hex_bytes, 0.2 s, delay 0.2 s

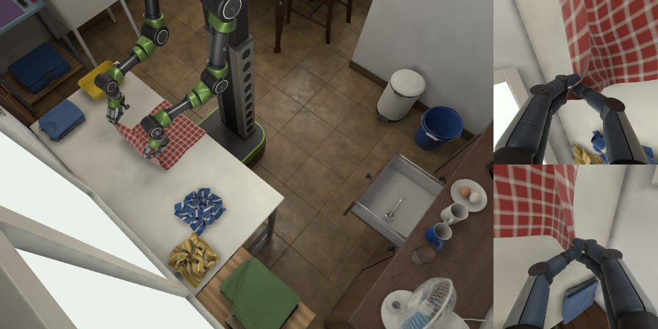R -713 1432 913, -27 81 -51, -38 -58 -72, 0, tips 0 -1 144, 12 4 147, -12 4 147. L -511 1434 721, -55 81 -19, 76 58 28, 0, tips 0 3 144, 12 -3 147, -12 -3 147. Base. Camera 1827, -3 91 42, 100 3 0

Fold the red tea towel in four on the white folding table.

8606E27217C780B80CFFF8008008008008008008008008008A390173C83E7FE80AFFF800800800800800800800800800800800800
